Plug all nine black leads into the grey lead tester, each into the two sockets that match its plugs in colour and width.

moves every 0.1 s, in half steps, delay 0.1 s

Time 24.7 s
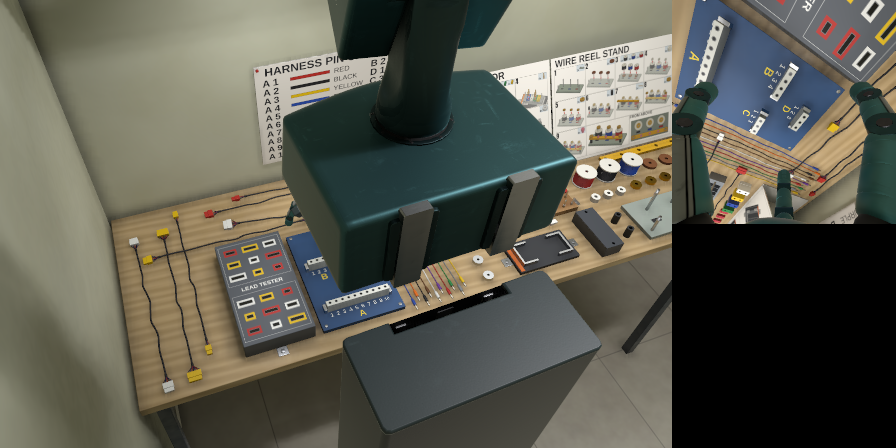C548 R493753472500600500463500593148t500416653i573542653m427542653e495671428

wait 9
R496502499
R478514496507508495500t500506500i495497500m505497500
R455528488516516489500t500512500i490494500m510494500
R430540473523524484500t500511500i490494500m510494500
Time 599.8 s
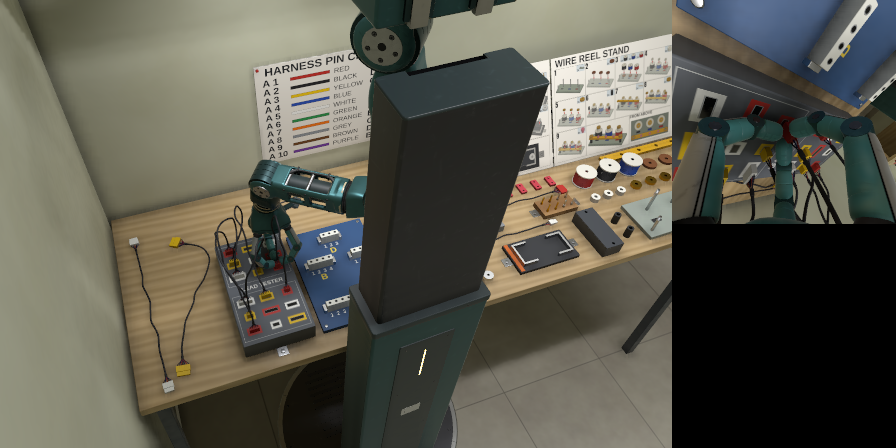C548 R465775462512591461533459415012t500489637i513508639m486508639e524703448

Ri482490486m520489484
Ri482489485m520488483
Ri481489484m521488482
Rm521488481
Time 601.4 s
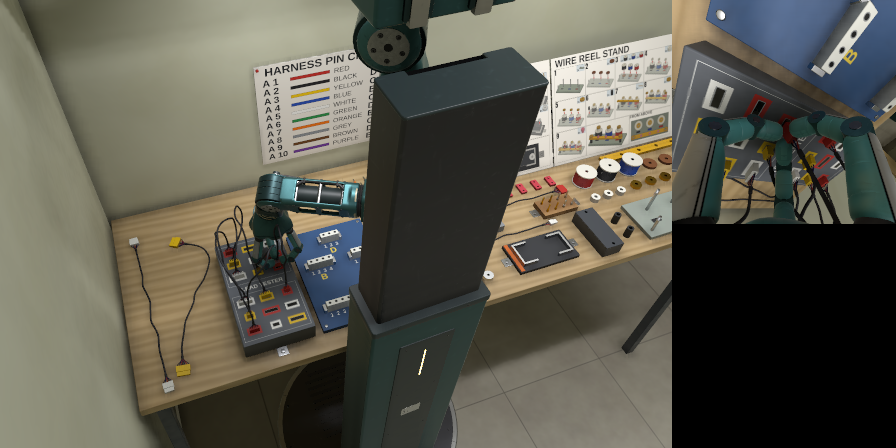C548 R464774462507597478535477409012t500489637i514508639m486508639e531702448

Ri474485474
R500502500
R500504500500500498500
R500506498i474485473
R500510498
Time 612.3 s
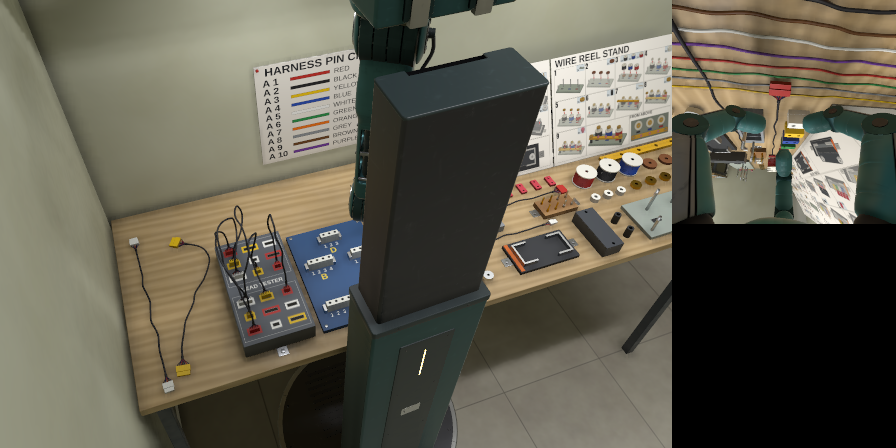C548 R556772502546586522501475597043t500471637i526515636m474515636e516703444

hold
hold
R500500502
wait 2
R512530500502500502500
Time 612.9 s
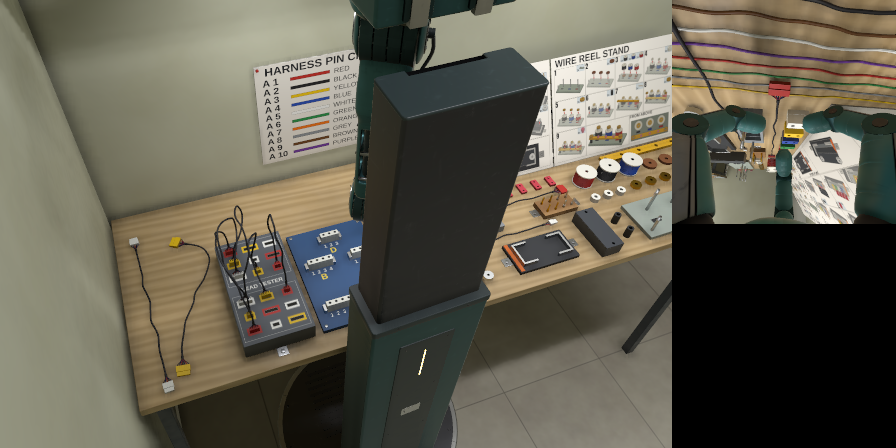C548 R556772503545586522501475597043t500471637i526515636m474515636e516703444

R522560500
R522560502500502500500
R516546503500502500500
R508528503
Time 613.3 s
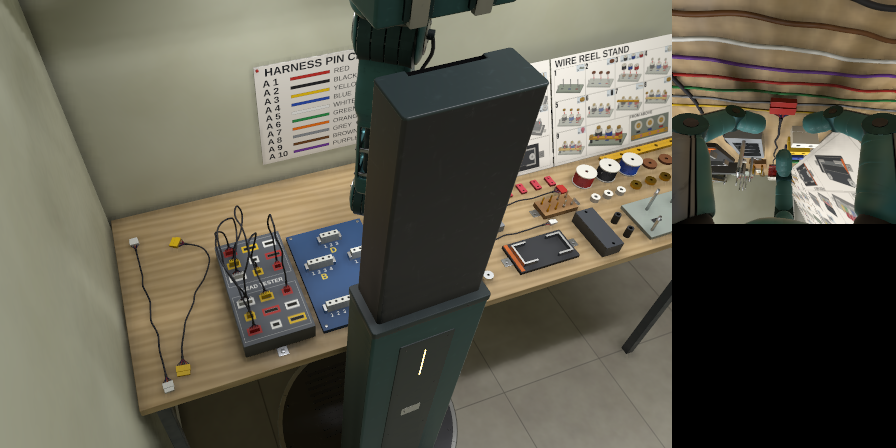C548 R560783503545587522502475597043t500471637i526515636m474515636e517703448

R502514500
R500506500
R498504500
hold
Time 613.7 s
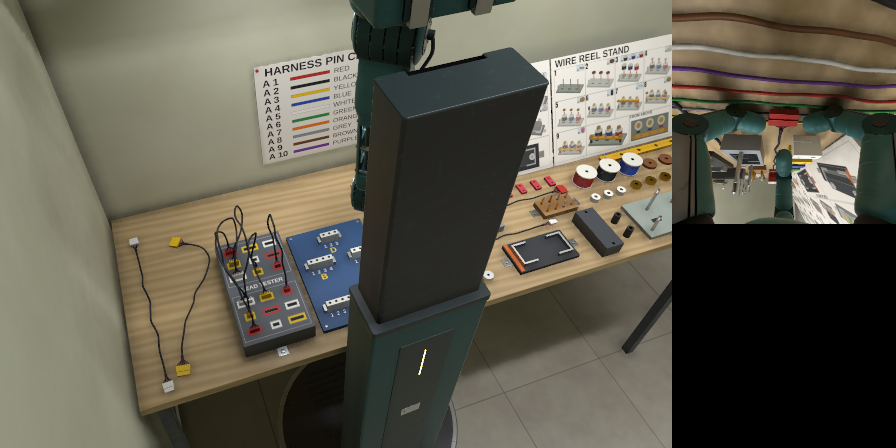C548 R560786503545587522502475597043t500471637i526515636m474515636e517703450

R500502500
hold
hold
Rt500504500i498499500m502499500
Rt500509500i493496500m507496500
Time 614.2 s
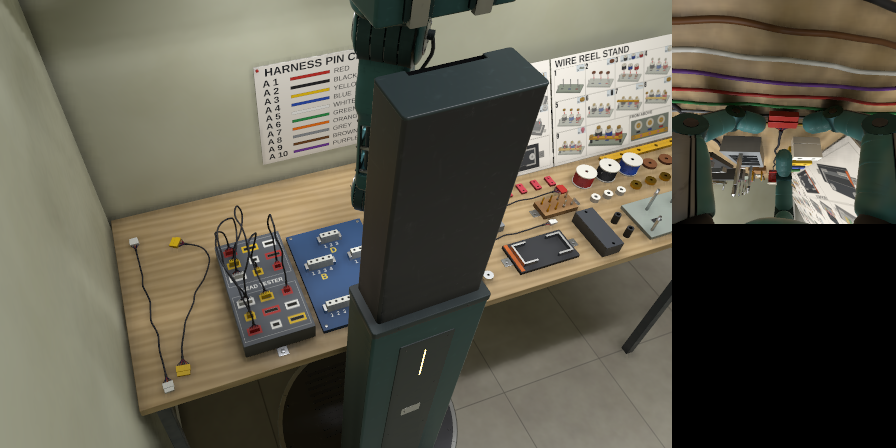C548 R560786503545587522502475597043t500471637i526515636m474515636e517703451

Rt500512500i490494500m510494500
Rt500510500i490494500m510494500
Rt500498499i498499499m505497500
Rt500503495i491495493m503498496
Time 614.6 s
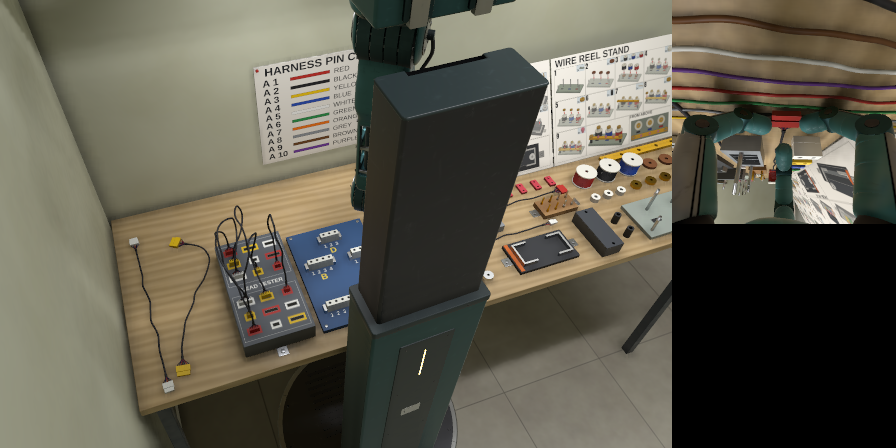C548 R560786503545587522502475597030t500477639i523513639m483510637e517703450

Rt500508492i485491488m508496492
Rt500513490i482490486m511493489
Rt500514491i483490487m509495493
Rm504498498
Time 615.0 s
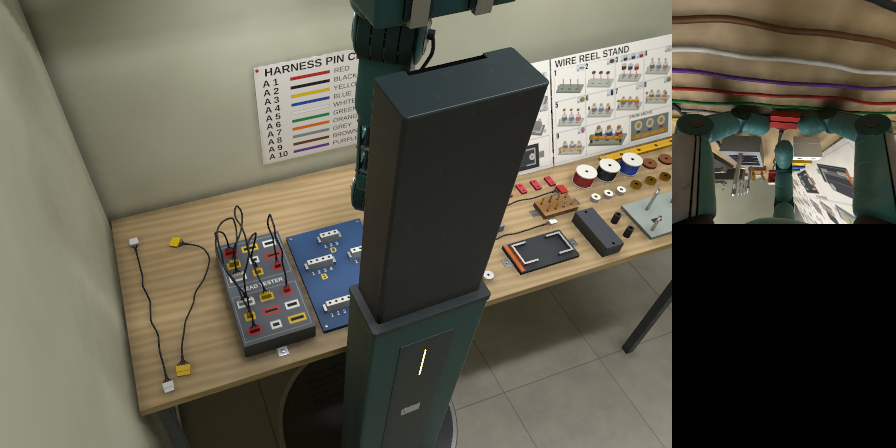C548 R560786503545587522502475597024t500475637i522513637m491505629e517703451

Rt500513492m500500502
hold
hold
R500494500
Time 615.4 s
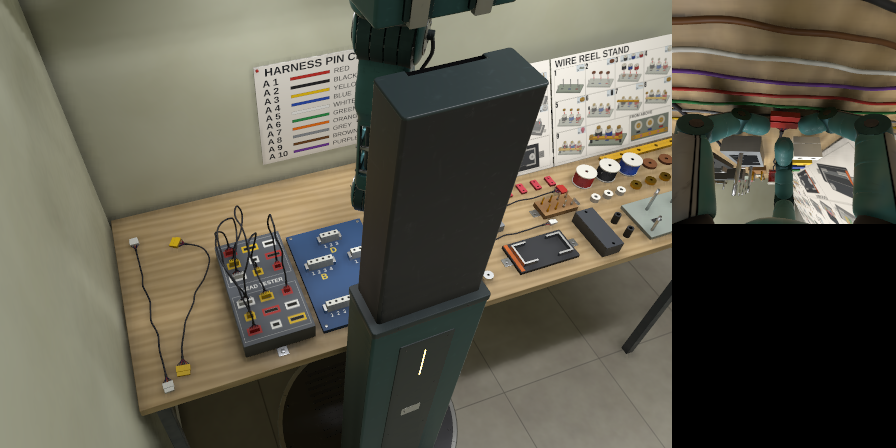C548 R560786503545587522502475597021t500475637i522513637m495503628e517703451

R500486500
R500476500
R502466502500498498500
R513446508503490496500
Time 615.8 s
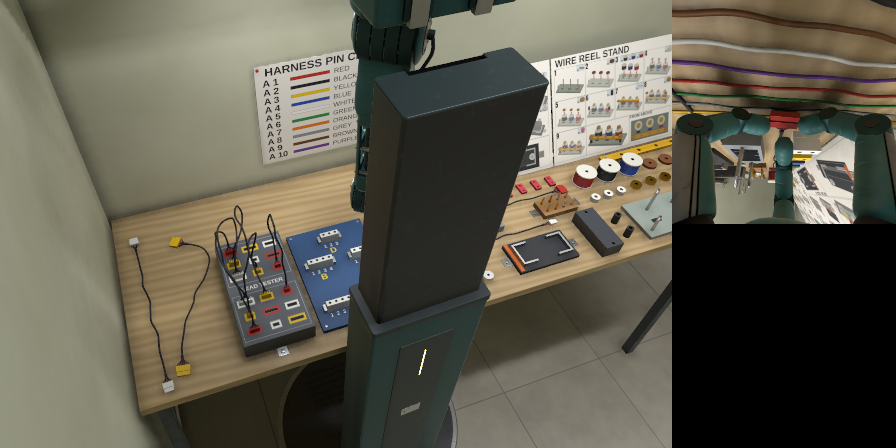C548 R560783503545587522502475597021t500475637i522513637m495503628e517703449

R523428516505482495500
R533414520507478495500
R537404519505474495500
R542402516503472494500
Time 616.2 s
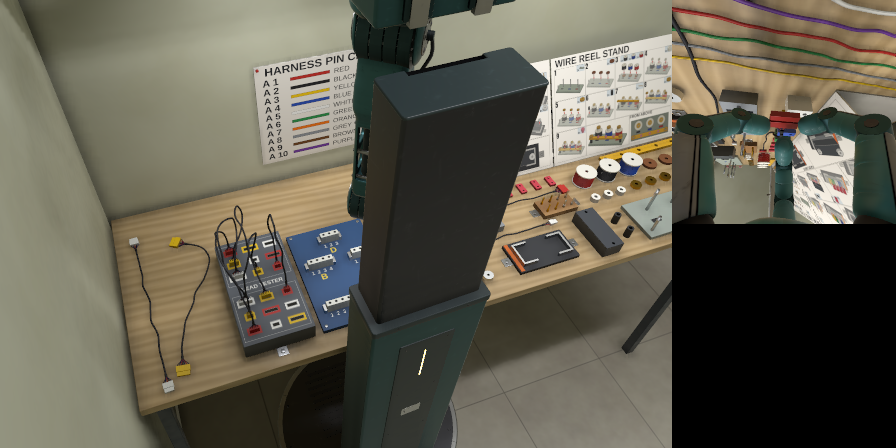C548 R564768506544585530490472595021t500475637i522513637m495503628e515703445

R548402517501472494500t500513491i483489488m500500499
R554404516498474491500
R558408515494476489500
R565414514490480486500
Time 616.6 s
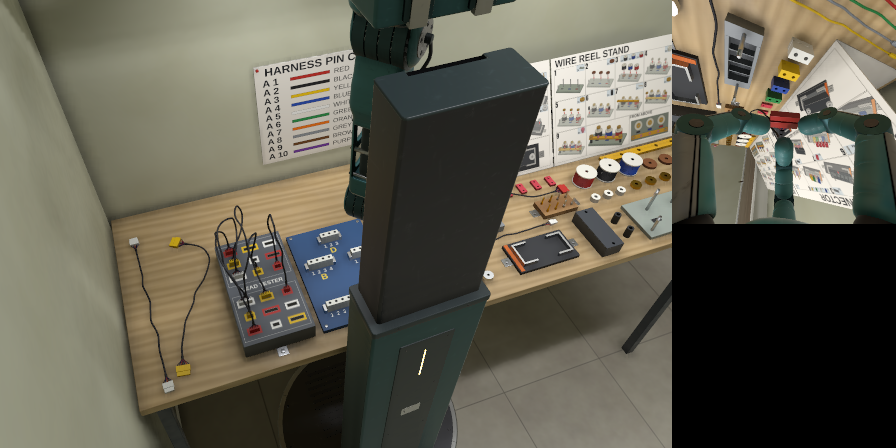C548 R574747510540583539469472591021t500475637i522513637m495503628e515703446

R571420513487484481500i483489488
R577426514485488481500i483489488
R581430515483492481500i483489488
R585438516483496481500i483489488
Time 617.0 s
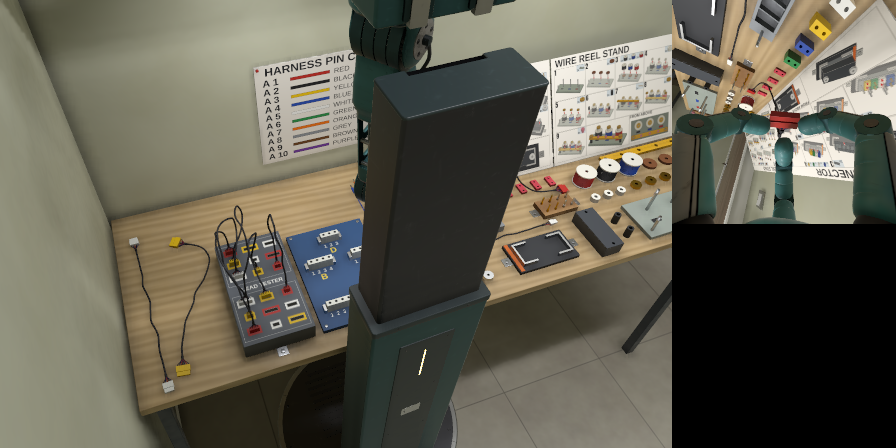C548 R590729513544582537455485588021t500475637i522513637m495503627e521703456

R589442516485498483500i484489488
R593446515484496487500i484489488
R596448511484496489500i484488488
R594448507480494486500i484488488
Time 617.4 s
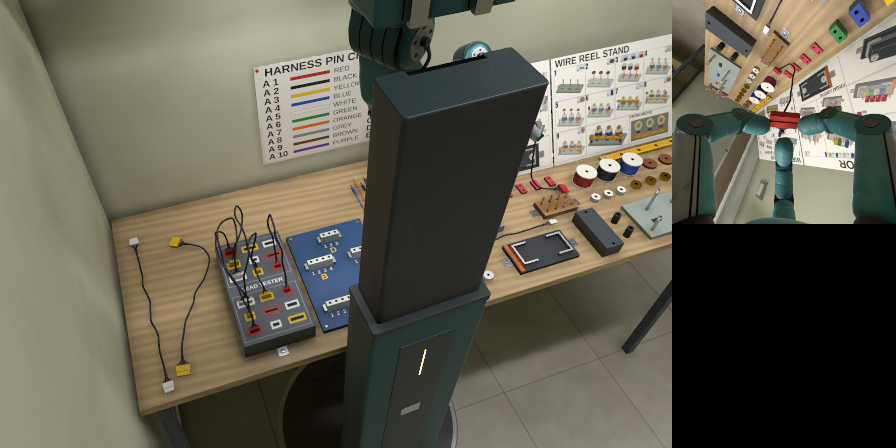C548 R609716516552580529451501587021t500475637i522513637m495503627e533700469

R591444504474492485500i484488488
R584434499469490482500i484488488
R570424495465492479500i484488488
R542414491464496475500i484488488
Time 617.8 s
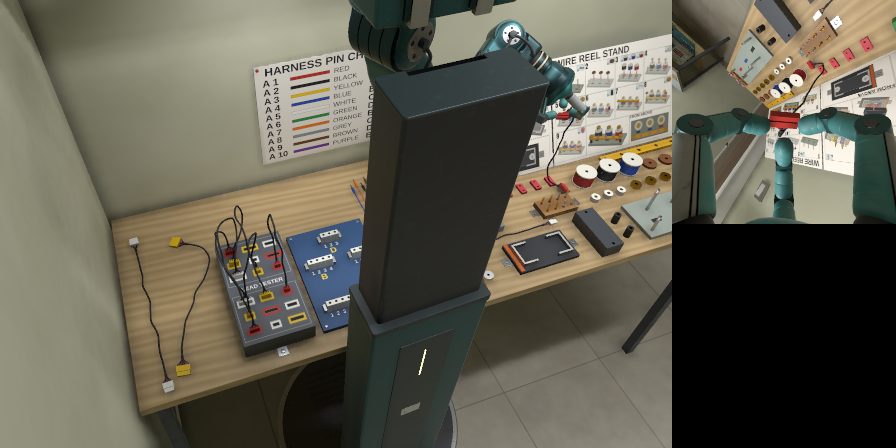C548 R630703516559579517447523582021t500475637i522513637m495503627e545693479

R512404490467498470500i484488488
R474406489471500470500i484488488
R439416487476502473500i484488488
R418432483481504480500i484488488
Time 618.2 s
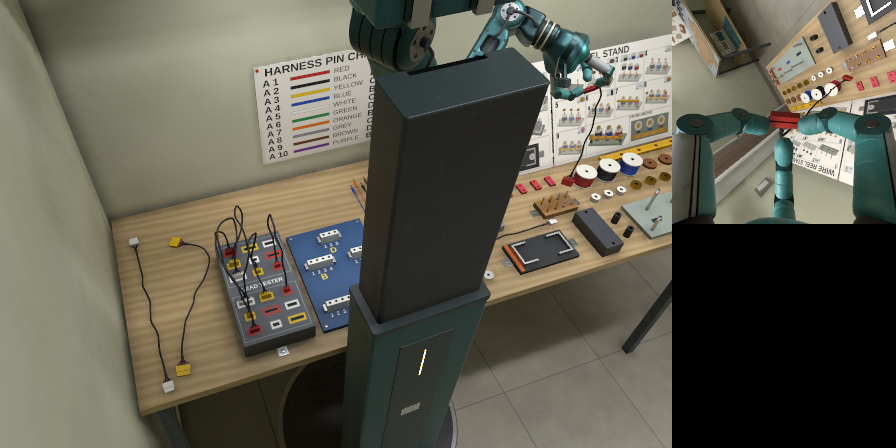C548 R634683513574568499453552571021t500475637i522513637m495503627e547690485

R412448482486506485500i484488488
R426466484i484488488
R447482488496504497500i484488488
R474492495i484488488
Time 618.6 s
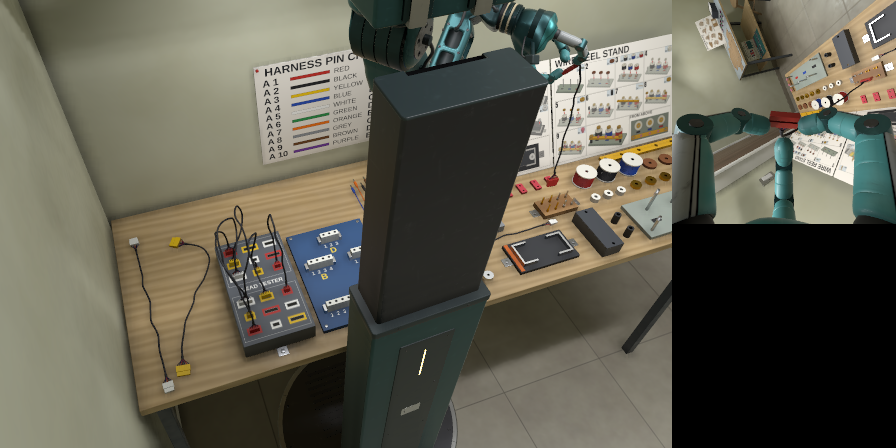C548 R617671510581559490461564566021t500475637i522513637m495503627e538693485

R492498499i484488488
Ri484488488
Ri484488488
Ri484487488
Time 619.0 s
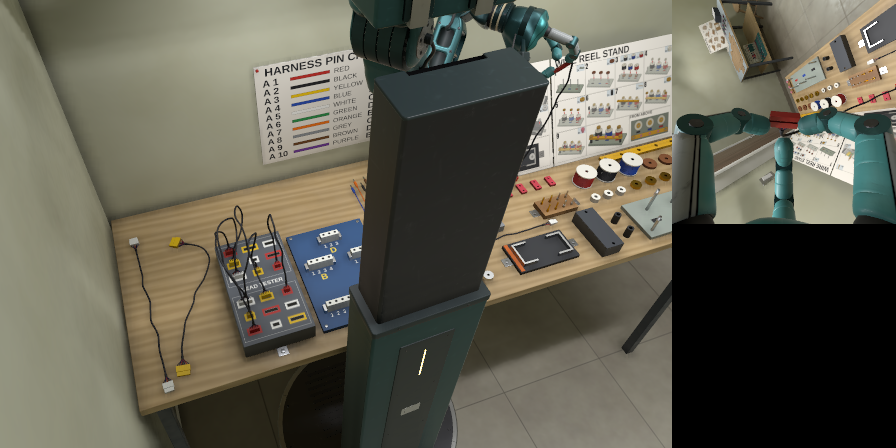C548 R613670509581558489462565566021t500475637i522513637m495503627e537693485

Rt500514490i484487488
Ri484487488
Ri484487488
Ri484487488
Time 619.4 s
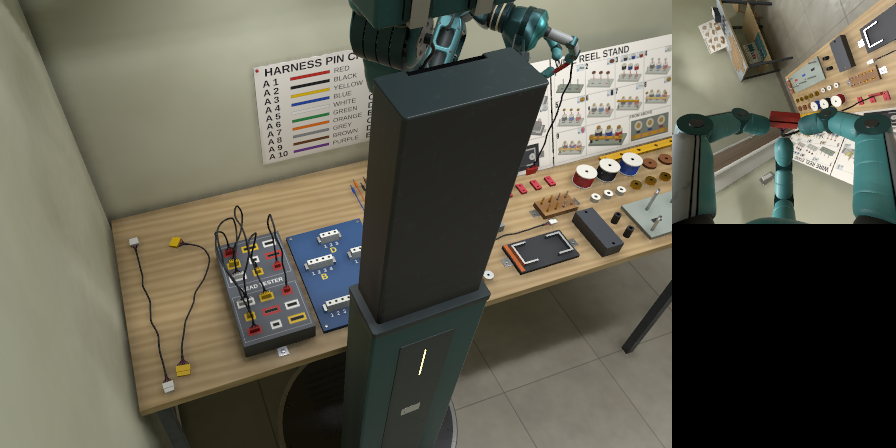C548 R613670509581558489462565566021t500475637i522513637m495503627e537693485

Ri484487488
R500500500i484487488
Ri484487488
Ri485487488
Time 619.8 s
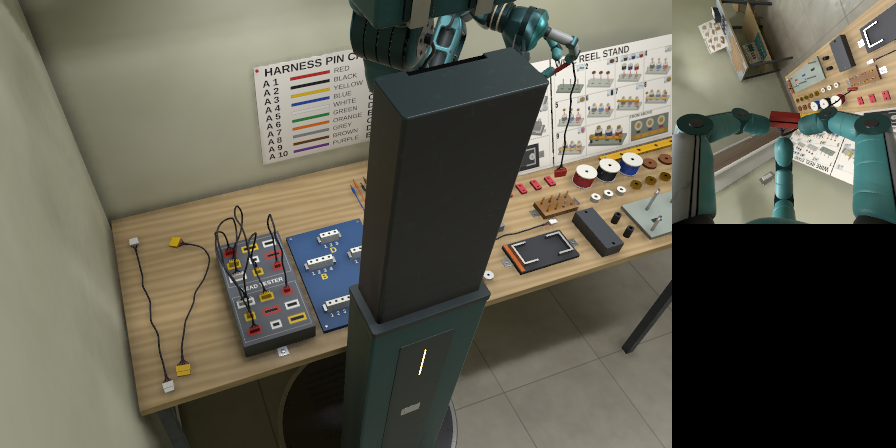C548 R613670509581558489462565566021t500475637i522513637m495503627e537693485

Ri485487488
Ri485487488
Ri485487488
Ri485487488
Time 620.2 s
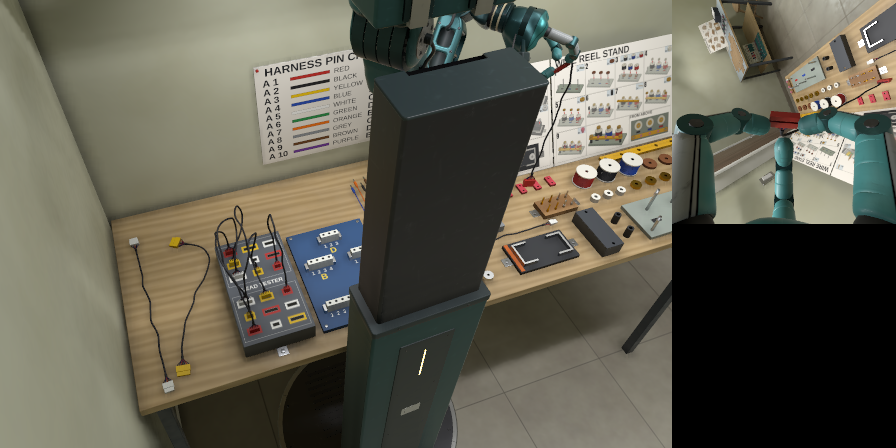C548 R613670509581558489462565566021t500475637i522513637m495503627e537693485

Ri485487488
Ri485487488
Ri485487488
Ri485486488
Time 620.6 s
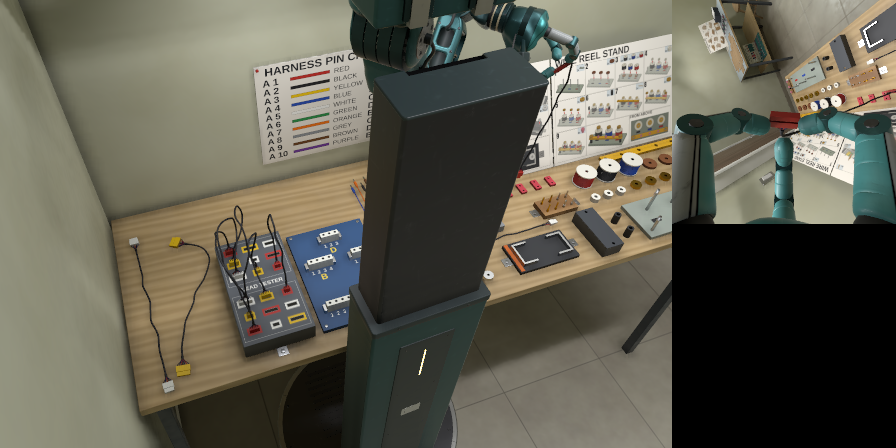C548 R613670509581558489462565566021t500475637i522513637m495503627e537693485

Ri485486488
Ri485486488
Ri485486488
Ri485486488
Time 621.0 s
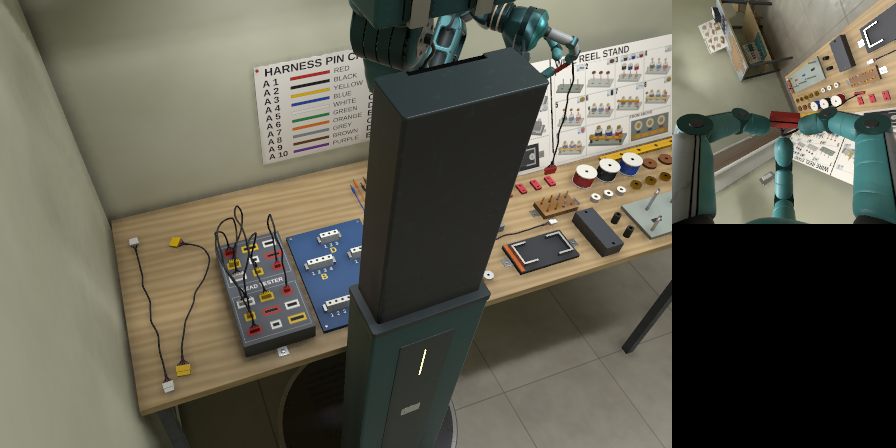C548 R613670509581558489462565566021t500475637i522513637m495503627e537693485

Ri485486488
Ri485486488
Ri485486488
Ri485486488
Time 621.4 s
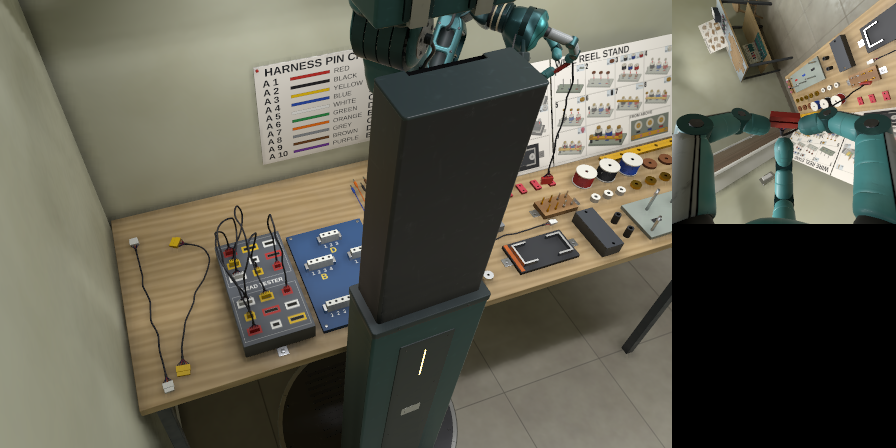C548 R613670509581558489462565566021t500475637i522513637m495503627e537693485

Ri485486488
Ri485486488
Ri485486488
Ri485486488
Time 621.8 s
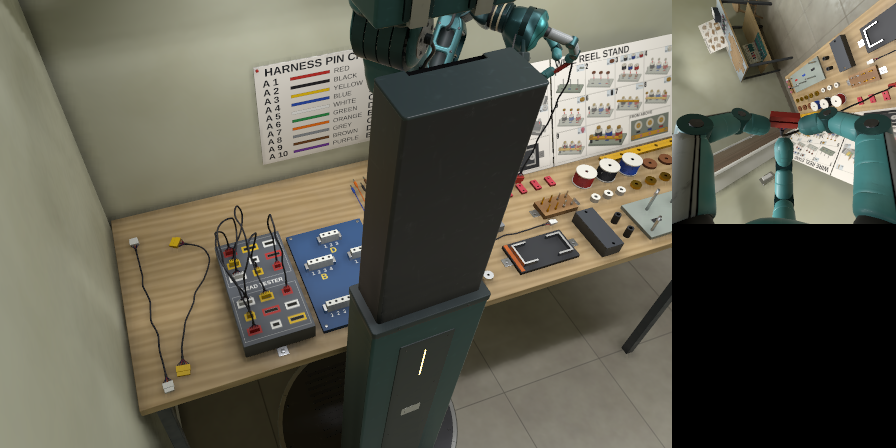C548 R613670509581558489462565566021t500475637i522513637m495503627e537693485

Ri485486488
Ri485486488
Ri485486488
Ri485486488
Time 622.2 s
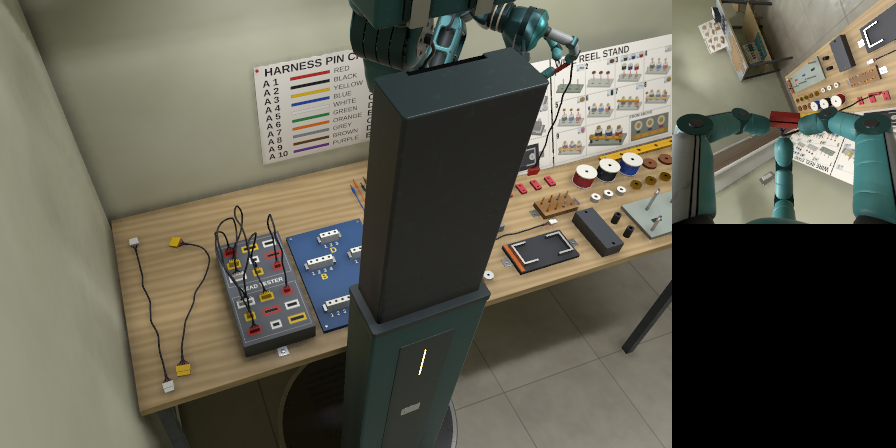C548 R613670509581558489462565566021t500475637i522513637m495503627e537693485

Ri485486488
Ri485486488
Ri485485488
Ri486485488
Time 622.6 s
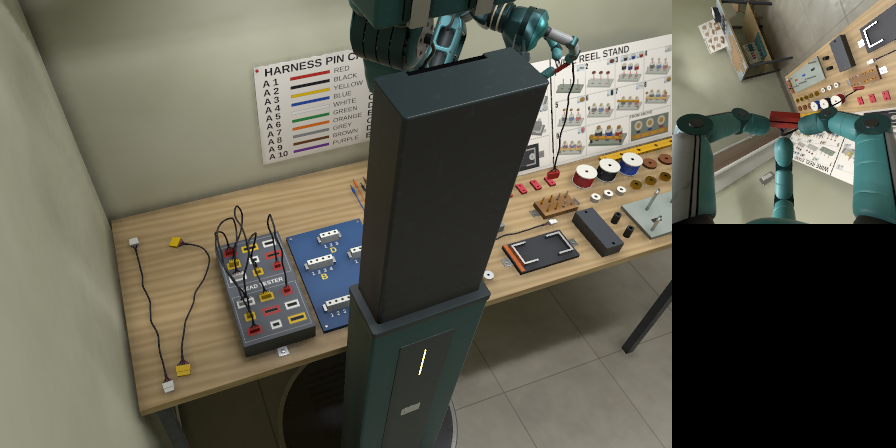C548 R613670509581558489462565566021t500475637i522513637m495503627e537693485

R498500500i486485488
R480494496i486485488
R455488492498502498500i486485488
R423486486496502499500i486485488
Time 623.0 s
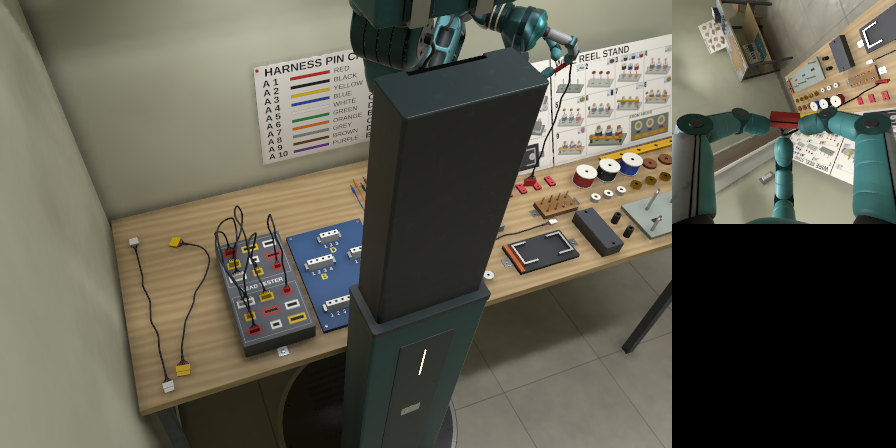C548 R612670509581558489462565566021t500475637i522513637m495503627e536694485

R395484483496502501500i486485489
R381486486493500503500i486485489
R377492492493496503500i486485489
R380494500493490503500i486485488
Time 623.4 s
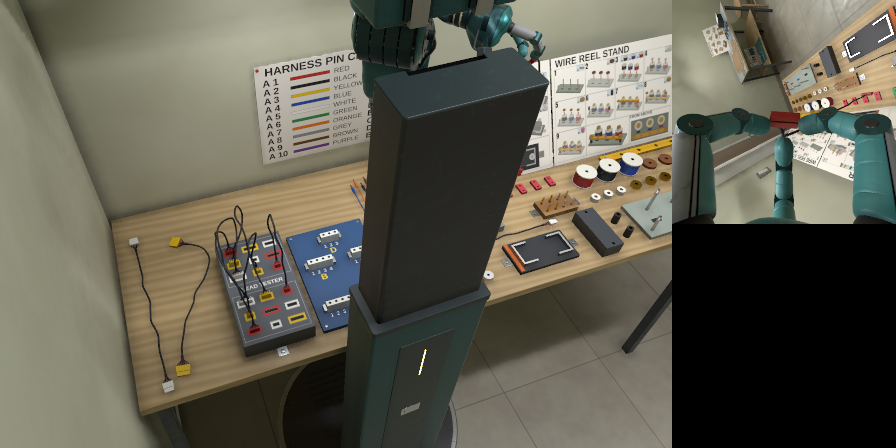C548 R591666506581558487462567564021t500476637i522513637m495503627e527696484

R380496509491484504500i486485488
R381498517491476502500i486485488
R382498525491470502500i486485488
R383498529491464502500i486485488
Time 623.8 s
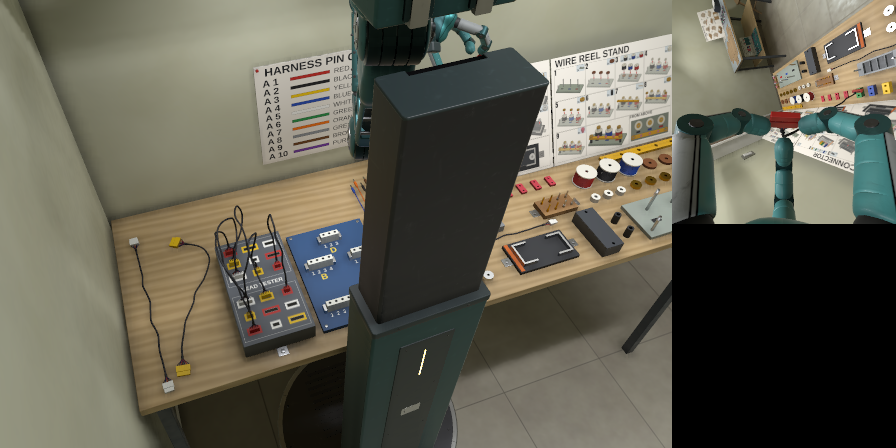C548 R565665508581558494454570555021t500476637i522513637m495503627e514697482

R382500531494460501500i486485488
R384502534496454499500t500513491i486485488
R386504534498448500500i486485488
R387506530502444502500i486485488
